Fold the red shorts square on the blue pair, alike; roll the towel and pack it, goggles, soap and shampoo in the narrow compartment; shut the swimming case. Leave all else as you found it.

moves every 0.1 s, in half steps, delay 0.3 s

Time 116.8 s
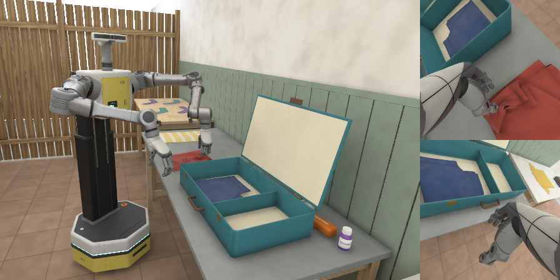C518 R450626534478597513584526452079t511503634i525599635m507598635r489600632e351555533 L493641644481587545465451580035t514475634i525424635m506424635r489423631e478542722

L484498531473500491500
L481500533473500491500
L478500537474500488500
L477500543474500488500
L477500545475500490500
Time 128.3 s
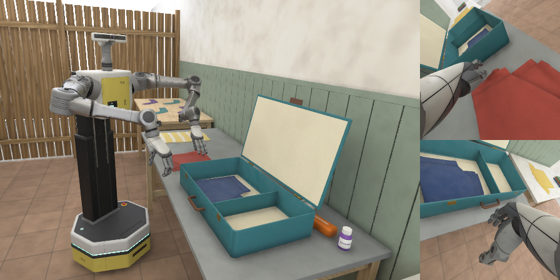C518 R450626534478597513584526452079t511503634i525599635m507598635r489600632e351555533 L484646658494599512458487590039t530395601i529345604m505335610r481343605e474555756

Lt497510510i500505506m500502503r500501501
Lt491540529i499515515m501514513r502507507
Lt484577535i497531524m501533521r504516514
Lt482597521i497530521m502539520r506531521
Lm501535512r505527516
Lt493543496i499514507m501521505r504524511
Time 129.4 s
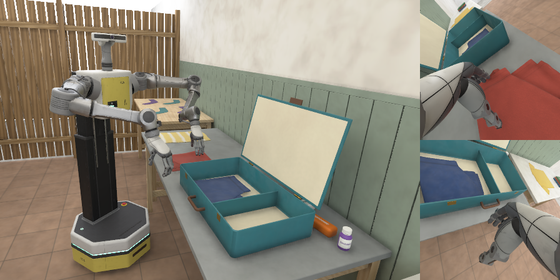C518 R450626534478597513584526452079t511503634i525599635m507598635r489600632e351555533 L484646658494599512458487590104t509508633i525387634m507387635r489385631e474554755

R489498554498502497500t502510500i500490500m500490500r500490500 L500494512499500498500t502489500i500509500m500510500r500510500
R486498572498502497500t501505500i500495500m500495500r500495500 L501494516497500499500t502490500i500510500m500511500r500510500
R484498588498502497500t501504500i500495500m500495500r500495500 L503494520497500499500t502490500i500510500m500511500r500510500
R483498598498504497500t500500501i500499500m500499500r500496500 L504494521496500498500t502490500i500511500m500511500r500510500
R484500599498504497500t500510499i499494499m500497499 L502494522496498498500t501495500i500510500m500511500r500511500
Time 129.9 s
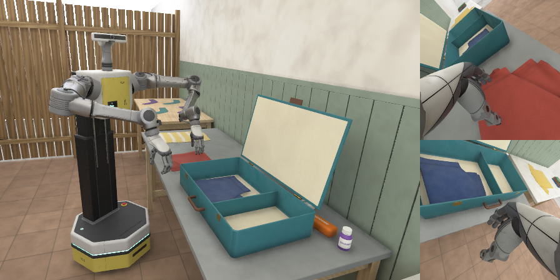C518 R449626542479597512584524451059t512513634i525589635m507589635r489590632e350556533 L484645660495599512458487590081t511496634i525400635m507397635r489397631e473554758

R484500599498504497500t500501500i500499500m500499500r500499500e527512509 L500496523496498498500t501497500i500505500m500505500r500505500
R486500598498504497500t500502500i500498500m500499500r500499500e534514512 L501496521t500497500i500503500m500505500r500505500
R488500597498504497500t500497500i500501500e540516515 L502496522497500499500r500503500
R488502595498504497500t500499500m500499500 L502496522496500498500i500503500m500501500r500503500
R488502595498502497500 L502496522496500498500t501488499i499508499m500504499
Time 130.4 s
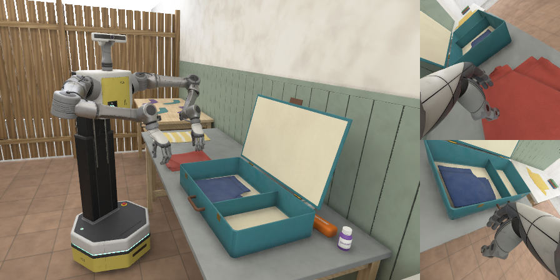C518 R445626571484598509582518446051t513518634i525584635m506585635r489586632e354559534 L485644666496600508457491590056t513486634i525414635m507413635r489412631e471554765

R490500594498502497500 L499496522497500499500t500499500i500501500m500501500
R491500591498504497500 L500498523497500499500i500497500
R492500592498504497500 L500498523496500498500
R492502590498504497500e564522542 L500498523496498498500
R494504589498504497500e565520547 L500498523496498498500
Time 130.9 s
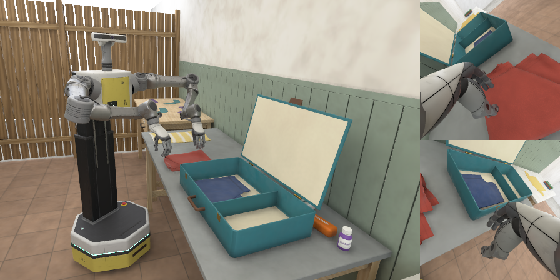C518 R443627594488599507581514443051t513517634i524585635m506585635r489585632e368566541 L486644671497600505457494590046t514480634i525419635m506416635r489414631e467553771

R494504589498504497500e565520551 L500498523
R493502587498502497500 L500498523497500499500
R495502586497502495500 L498498523496500498500
R497504585497504495500e566498565 L498498523496500498500
R497508585497504495500e571468569 L499500524497500499500
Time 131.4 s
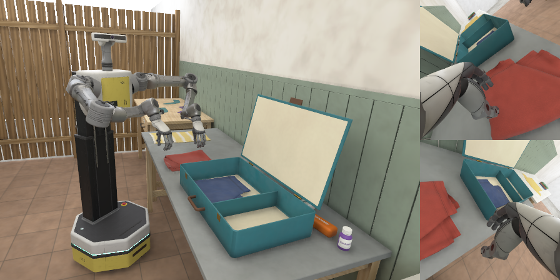C518 R442628619492600505579510440051t513517634i524585635m506585635r489585632e386572554 L487644677499600502456498590051t513483634i525415635m506416635r489414631e464553778

R498516584497504495500e573448575 L500504523496500498500
R499528581497504495500e568460585 L499510524496500498500
R501538580496504493500e560476592 L499514524496500498500
R502548579496504493500e550502594 L499518524496500498500
R504554578496504493500 L497522525497500499500
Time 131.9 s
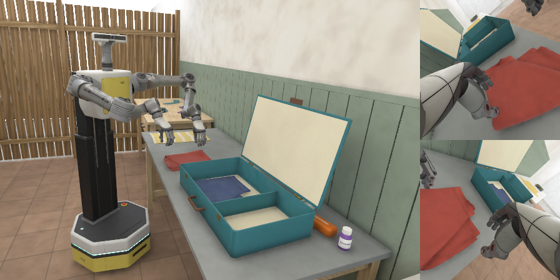C518 R442632645498600501577503437051t513517634i524585635m506585635r489585632e405565575 L488645685501600498456502590051t513483634i525415635m506416635r489414631e459553784

R505558575496502493500 L497522525497500499500
R505554568497502495500 L498522523496500498500
R503548557497502495500 L497520521
R502536544498502497500e506526555 L496514517497500499500
R499524529498502497500 L496508509
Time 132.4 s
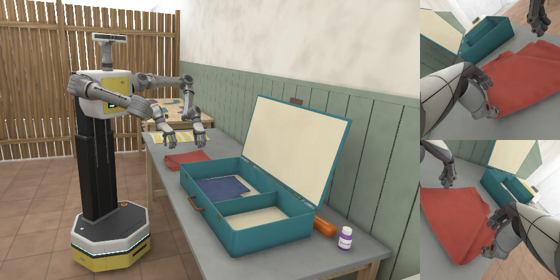C518 R444646664503600497575496434051t513517634i524585635m506585635r489585632e414574600 L488650691502600495456505590051t513483634i525415635m506416635r489414631e455558789

R500510514 L498504504
R498502504502500499500
hold
hold
hold
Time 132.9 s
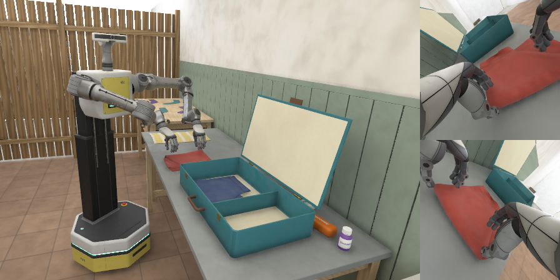C518 R445653673505600494574493433051t513517634i524585635m506585635r489585632e415578609 L488654694503600493457507590051t513483634i525415635m506416635r489414631e454560791

hold
R498498497
R497498495
L497498499
hold
hold
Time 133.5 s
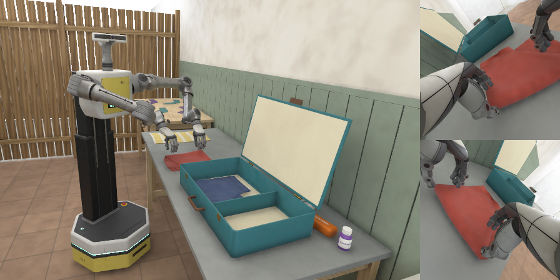C518 R445653672505600495574493433051t513517634i524585635m506585635r489585632e415578608 L488654694503600493457507590051t513483634i525415635m506416635r489414631e454560791

R497504502 L497502499
R499508506 L499506498
R500512507 L498512497
R500518507499502498500e492528510 L498518497
R498522508e485548510 L498524497499502498500
R498526508e481554507 L498526497
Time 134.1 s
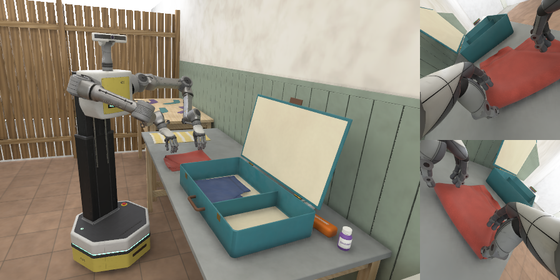C518 R445655673505600495574493433051t513517634i524585635m506585635r489585632e415579609 L488655694503600493457507590051t513483634i525415635m506416635r489414631e454561791

R499528506e480552506 L496526498
R498526501499502498500e484538505 L498524497
R497524499e489528505 L497524499500502500500
R497522499e488526503 L497522499
R498516501e487524501 L497516499
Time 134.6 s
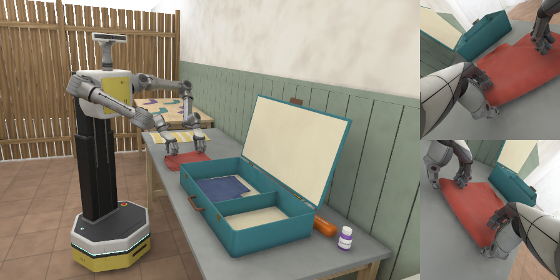C518 R445663675505600494573492432051t513517634i524585635m506585635r489585632e410592611 L488663693503600493457508590051t513483634i525415635m506416635r489414631e454568790

R497510499e488522500 L497510499
R496504500
R497502499
Lm500499500
Ri501500500
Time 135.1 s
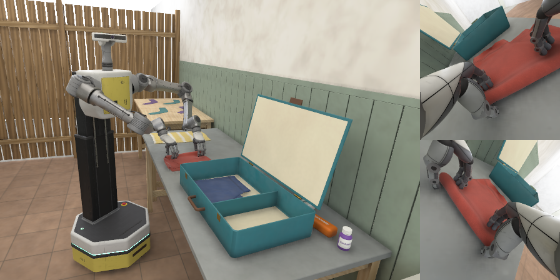C518 R445667675506600494573492432051t513517634i524585635m506584635r489585632e407598611 L488666693503600492458508591051t513483634i525416635m506416635r489415631e453571789

Ri501500501
R499500498t500503500i500497500m500497500r500497500 L499502498500498500500t500497500i500503500m500502501r500503500
R501500497t501505500i500495500m500495500r500495500 L499502498497498499500t501495500i500505500m500504501r500505500
R502500496500500500500i500495500r500495500 L500502496497500499500m500504500r500505500
R502500496499500498500t501504500i500496500m500496500r500494500 L501502494t501496500i500504500m500505500r500505500
R502502496t500503500i500495500m500496500r500494500 L500502496499500498500t501496500i500504500m500505500r500505500
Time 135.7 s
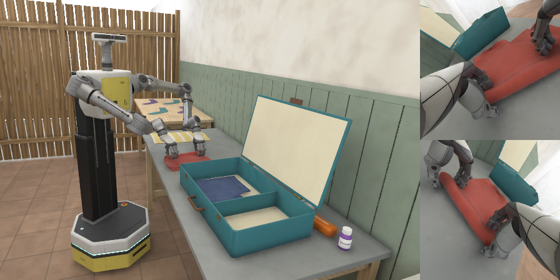C518 R445667675506600494573491432049t513518634i525583635m507583635r489584632e407598611 L489666693504600492458509590048t513482634i525418635m506418635r489416631e453573790

R502502496499500498500t500503500i500495500m500496500r500494500 L500502496i500504500r500505500
R501500494499500498500t501503500m500496500r500494500 L500502496499500498500t501496500i500504500m500504500r500505500
R501500494499500498500t501504500i500495500m500496500r500494500e496508498 L500502496497500499500t501496500i500504500m500504500r500505500
R504500495499500498500i500495500m500496500r500494500e492516498 L500502496497500499500i500504500m500504500r500505500
R504500495498500497500t501504500i500495500m500496500r500494500e490516499 L500502496496500498500t501496500i500504500m500504500r500505500
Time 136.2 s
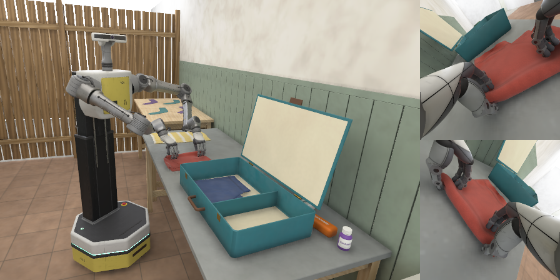C518 R447667674508599492573489432037t514523634i525577635m507577635r489573632e407597611 L489666691505599489458512590034t514475634i525425635m506425635r489425631e452575790

R501502494498500497500t501505500i500495500m500496501r500494500e491512501 L500502496496500498500t501496500i500504500r500505500
R501502494498500497500i500495500m500496501r500494500 L501502494496500498500t501495500i500504500m500504501r500505500
R502502496495500496500t501506500i500495500m500496500r500494499 L501502494496500498500t501495500i500504500r500505500
R502502496495500496500t501506500i500494500m500495500r500493499 L501502494493500497500t501494500i500504501m500504501r500506500
R502502496496500493500t501506500i500494500m500495500r500494499 L501504494492500495500t501493500i500504500m500505500r499506500
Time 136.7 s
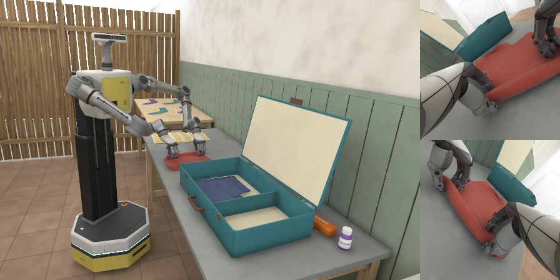C518 R448666673511599490572486432028t515526634i525570636m507571635r489565632e405600611 L490666690507599485459516590026t515473634i525430635m506431635r489432632e450578791

R501502494495500492500t501506500i500494500m500495500r500495500e497510507 L501504494491500496500t500498500i500506500m500506500r499506500
R501502494493500493500t501507500i500493500m500495500r500495500e493518507 L501506494492500495500t500498499i500507499m500506499r500506499
R502502496495500496500t500503499i500492499m500495500r500494500e490518506 Li500506500m500506500r500506499
R502504496496500498500i500491499m500494500r500494499e490514504 L500508496i500506500m500506500r500506500
Ri500491499m500494500 Li500506500m500506500r500505500
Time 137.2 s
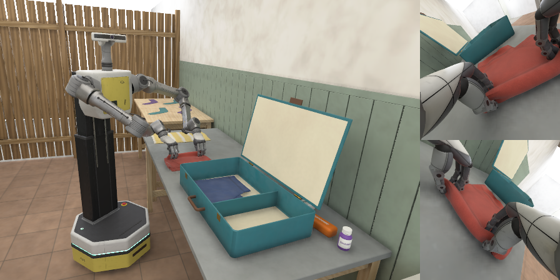C518 R449666672516598485571478433018t515531635i525564636m507565635r489558632e405602613 L491666689509597479459523588020t515472635i525436636m506436636r488439632e446584793

Ri499498499m500494500 L501508497498500501500i500507499m500507499r500506500
Rm500493499 Li500507499m500507499
Rt501510498i498493498m500496498 Lt501489498i499505498m500504498
Rt503527492i497482494m499492495 Lt503470492i496514494m499508495
Rt505542482i494474488m499487492 Lt506455482i494521489m499512493
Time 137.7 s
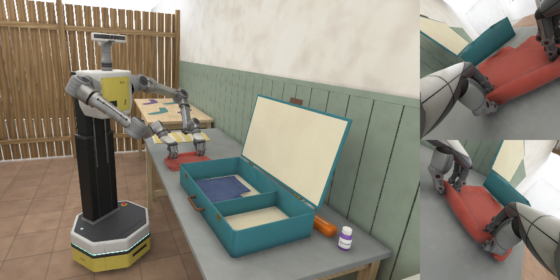C518 R450666671518597483571475434014t515528635i525559636m507559637r489553632e404604613 L491666688510597478459524588015t514475635i525444636m507443637r488446632e446584793

Rt506546477i493472485m499485492 Lt506452477i494524487m499514492
Rt506545477 Lt506456478i494525487
Rt506544478i492473486r500493496 Lt506456478m499514493
Rt506545477i492472485m496486493 Lt506456478m501514493
Rt506546477m496485493 Lt506455477i493526486m501515493
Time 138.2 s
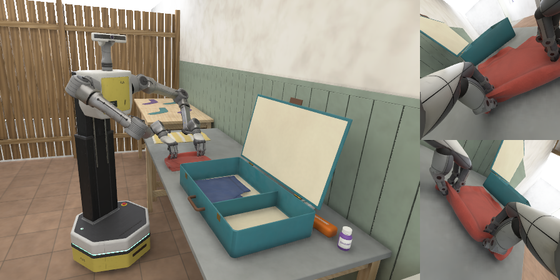C518 R450666671518597483571475434005t516534634i525555636m510556635r489554632e404604613 L491666688510597478459524588003t516466634i525447635m505446634r488447632e446585793

R496506498t506546477 Lt506454477
Rt506546476m499484492 Lt506454477m500515492
Rt506546476 Lt507453477m500515492
R496504498t506546476m501484492 L498506501t507453476
R496498498t507547476e500494500 L498498501t507453476e501498497
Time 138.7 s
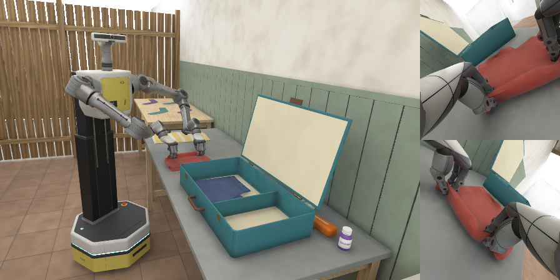C518 R450666671518597483571475434004t516534634i526554636m503556636r489551630e404604613 L491666688510597477459524588003t516467634i524448635m505447635r488448632e446585793

R496486498t507547476e500480500 L500486500t507453476e501486497
R496472498t507547476e498468501 L499472498t507453476e501472497
R497456499t507547476m499484491e500458500 L497456499t507453476e502458499
R496444500t507547476e502454499 L497444499t507453476e503450501
R496450500t507547475e502456499 L497448499t507453476e503452498
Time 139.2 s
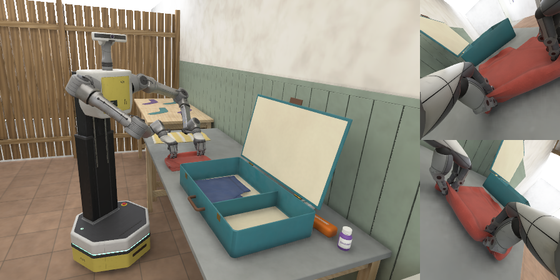C518 R450663671517597483571476434004t516535634i526554636m507555636r489551630e404600613 L491663688509597478459524588002t516466634i525448635m506447636r488447633e446581793

R497458499t507547475e500458500 L497456499t507453476e503458498
R499460498t507547475e501458502 L498458501t507453476e501460497
R497456499t507547475m501484491e500456500 L497454499t507453476e502458499
R497454499t507547475e500456500 L497454499t507453476e503458498
R497456499t507547475e500458500 L497456499t507453476e502460496
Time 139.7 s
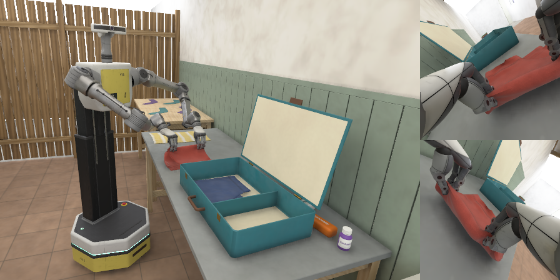C518 R450651671517597483571476434004t516535634i526555636m504555636r489551630e404588613 L491651688510597478459524588002t516466634i525448635m506447636r488447633e446569793

R496460498t507547475e501458502 L497460499t507453476e502462496
R497460499t507547475e501458502 L497458499t507453476e502460496
R497456499t507547475e501458502 L497456499t507453476e503458498
R497458499t507547475e500460500 L497456499t507453476e503458498
R497460499t507547475e500462500 L497460499t507453476e502462496
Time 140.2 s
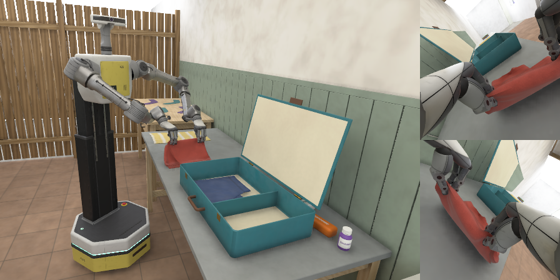C518 R450639671517597483571476434004t516535634i526555636m505555636r489551630e404577613 L491639688510597478459524588002t516466634i525448635m506447636r488447633e446557793

R496466500t507547475e499462503 L497466499t507453476e501468497
R496478500t507547475e498470504 L497478499t507453476e500478496
Rt507547475e499486503 Lt507453476e500492496
Rt507547475 Lt507453476
Rt507547475 Lt507453476
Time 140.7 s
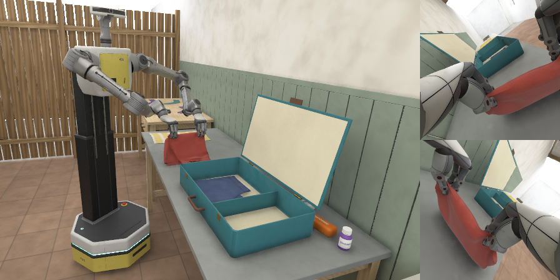C518 R450630671517597483571476434004t516535634i526555636m505555636r489551630e404567613 L491630688510597478459524588002t516466634i525448635m506447636r488447633e446548793

Rt507547475 Lt507453476
R496496498t507547475 Lt507453476
Rt507547475 Lt507453476
Rt507547475 Lt507453476
Rt507547475 Lt507453476
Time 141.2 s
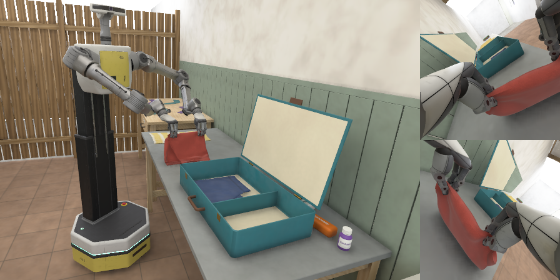C518 R450630671517597483571476434004t516535634i526555636m505555636r489551630e404567613 L491630688510597478459524588002t516466634i525448635m506447636r488447633e446548793

Rt507547475 Lt507453476
Rt507547475 Lt507453476
Rt507547475 Lt507453476
Rt507547475 Lt507453476
Rt507547475 Lt507453476
Rt507547475 Lt507453476
Rt507547475 Lt507453476
Rt507547475 Lt507453476
R497492499t507547475 L497490499t507453476
R497482499501498502500t507547475 L497480499502498499500t507453476
R498468497504498502500t507547475 L498468497503498501500t507453476
R499456491504498502500t507547475 L500454493504498502500t507453476
R500446488504498502500t507547475e511472476 L499444491507498503500t507453476
R502438485503496505500t507547475 L500438488508496502500t507453476
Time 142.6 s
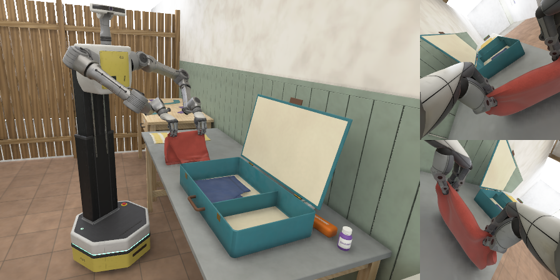C518 R450625671516597485572478434004t516535634i526555636m505555636r489551630e404566611 L491625688510597479458523588002t516466634i525448635m506447636r488447633e447545793

R503436482504496507500t507547475e518456468 L500436488507496503500t507453476
R503438479506496506500t507547475e526434467 L499436487507496503500t507453476
R504442476505496504500t507547475e530414465 L499438484507496503500t507453476
R505444473503494505500t507547475e528404466 L501442483507494503500t507453476
R503448470503490505500t507547475e523398462 L498448482507490503500t507453476e516456480
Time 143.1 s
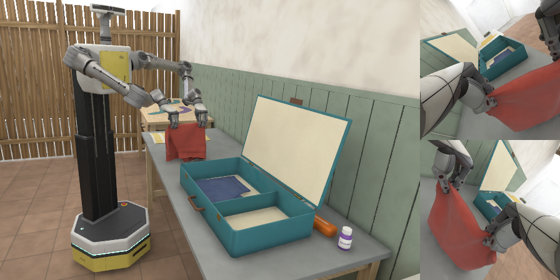C518 R451611667513599489575483436004t516535634i526554636m505555636r489551630e408554603 L492611685508599485455517587002t516466634i525448635m506447636r488447633e454528791

R503450463503486505500t507547475e512402455 L496450479504486502500t507453476e520466483
R503450456502484503500t507547475e499418446 L494450475503486501500t507453476e515478479
R504452450500484504500t507547475 L492452472503484501500t507453476
R504456446500484504500t507547475 L488456470504484502500t507453476
R504458443502484503500t507547475 L489458467504484502500t507453476
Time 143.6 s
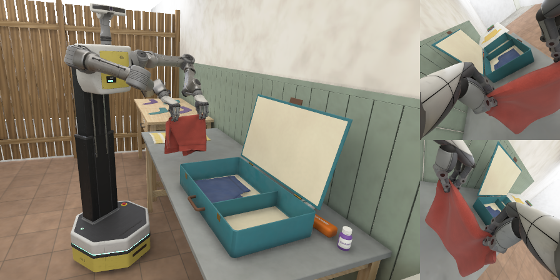C518 R453597658511599494581488443003t516535634i526554636m505555636r489551630e413529591 L492597680507599490446513583002t516466634i525448635m506447636r488447633e458517786

R505462445502482503500t507547475 L490460469503484501500t507453476
R505464445502482503500t507547475 L488462470503484501500t507453476
R505466447501482502500t507547475e461476437 L486464471503482501500t507453476
R506468449501480502500t507547475 L486466471501480502500t507453476
R506470449501478502500t507547475 L486470471501478502500t507453476
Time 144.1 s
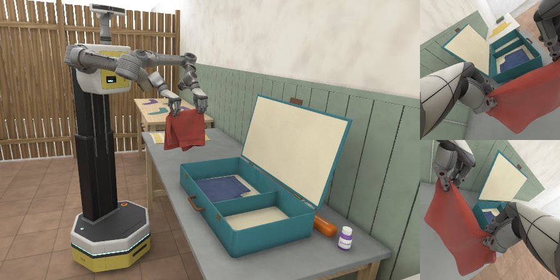C518 R455587643508600496590491457003t516535634i526554636m505555636r489551630e405518573 L490587672507600493433509574002t516466634i525448635m506447636r488447633e463516780

R506470449500478500500t507547475 L484470470502478499500t507453476e525494454
R506472446500480500500t507547475 L481472469502480499500t507453476e526500451
R506474446500480500500t507547475 L481474469501480502500t507453476e525504449
R507478451501480502500t507547475 L482478471501480502500t507453476
R506482456501480502500t507547475 L483480473502482499500t507453476
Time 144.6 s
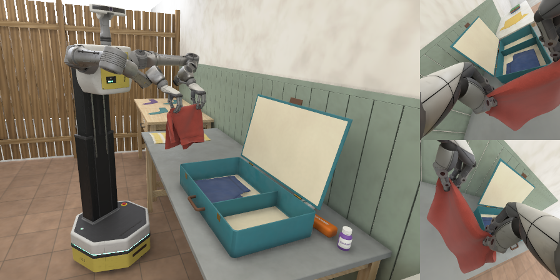C518 R458579630507600498596492475003t516535634i526554636m505555636r489551630e392510557 L486579664507600495420508559002t516466634i525448635m506447636r488447633e468516769

R505486464500484500500t507547475 L484484479502486499500t507453476
R502490473500490500500t507547475 L488488484500490500500t507453476
R499492484500494500500t507547475 L492492491500494500500t507453476
Rt507547475 Lt507453476
Rt507547475 Lt507453476
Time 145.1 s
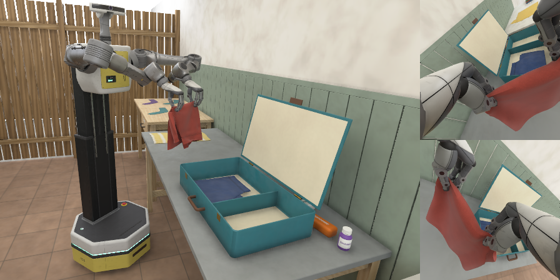C518 R460575618507600500599493490003t516535634i526554636m505555636r489551630e382506549 L482574657507600497411507546002t516466634i525448635m506447636r488447633e473517759

Rt507547475 Lt507453476
Rt507547475 Lt507453476
Rt507547475 Lt507453476
Rt507547475 Lt507453476 B501498501
R497498499t507547475 Lt507453476 B502494504
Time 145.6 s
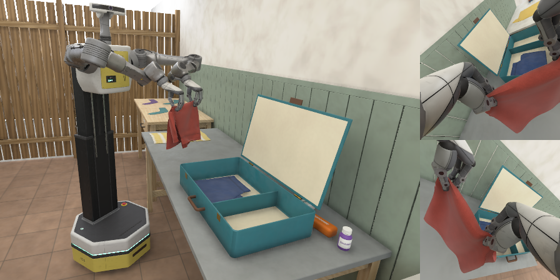C518 R460574618507600500599493491003t516535634i526554636m505555636r489551630e381505548 L482574657507600497411507546002t516466634i525448635m506447636r488447633e473517758

Rt507547475 Lt507453476 B504489507
Rt507547475 Lt507453476 B505484511
Rt507547475 Lt507453476 B507478514
Rt507547475 Lt507453476 B509473517
Rt507547475 Lt507453476 B512469520
